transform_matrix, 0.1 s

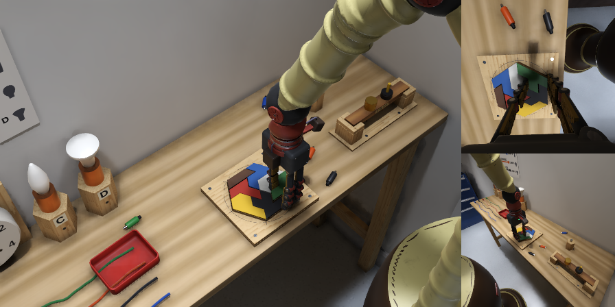R 408 218 45, 0 -1 -100, -94 -34 0, 44. Camera -242 534 1060, 60 -19 -78, -32 -95 -2
matrix: 0.342 -0.940 0.002 0.408 -0.940 -0.342 -0.005 0.218 0.006 0.000 -1.000 0.045; gripper: 0.044

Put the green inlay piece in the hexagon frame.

matrix: 0.342 -0.940 0.002 0.408 -0.940 -0.342 -0.006 0.218 0.006 0.000 -1.000 0.043; gripper: 0.060
